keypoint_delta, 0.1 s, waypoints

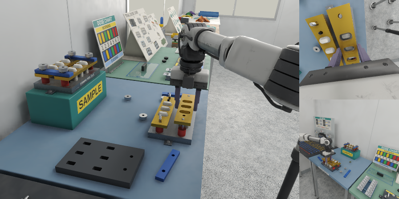R 132 352 691, 0 100 0, 97 0 -24, 48. Base. Camera 429, 2 44 90, 100 -4 0

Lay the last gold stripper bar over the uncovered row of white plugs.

R502500499510499498490500502 B500500500
